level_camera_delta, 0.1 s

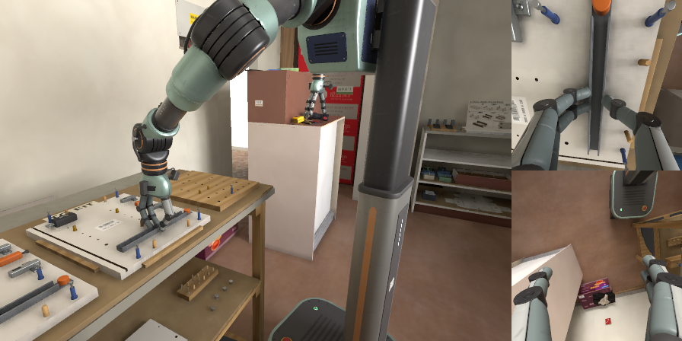R 298 113 1388, 0 100 0, -65 0 -76, 126, tips 0 -75 146, 12 74 147, -12 74 147. L -257 345 657, -7 100 5, 88 8 -47, 15, tips 0 16 145, 12 -16 146, -12 -16 146. Base. Camera 393, 0 29 96, 100 0 0

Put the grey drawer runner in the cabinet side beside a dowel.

R500500500500500500500 L501511497500500500485t500465479i500532483m500532483 B500500500
